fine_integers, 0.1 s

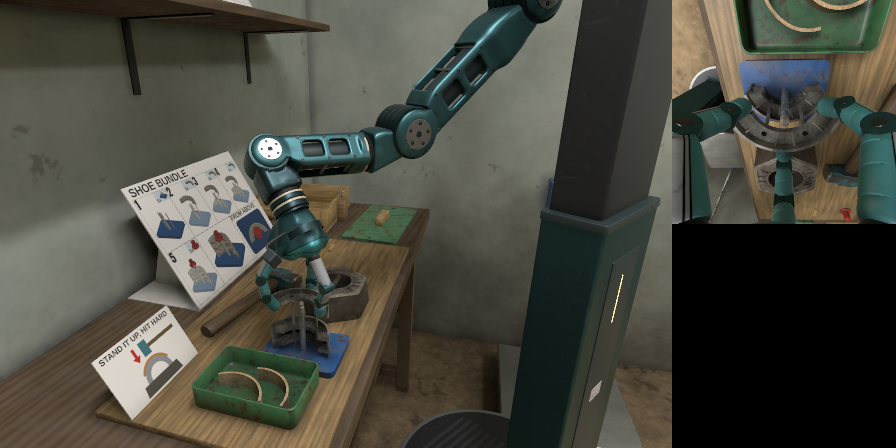R 139 487 125, 1 -4 -100, 100 5 1, 66, tips 0 -46 152, 40 23 153, -28 16 157. Base. Camera -413 839 501, 74 -58 -35, -62 -79 -2
13869,48672,12548,21379,22553,-300,6637,0,-4584,15190,4035,2330,15270,-2774,1601,15676,0,0,0

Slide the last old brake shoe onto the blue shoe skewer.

13872,48697,12131,21378,22554,-293,5147,0,-4183,15124,3620,2079,15208,-1518,885,15323,-17,-1,0
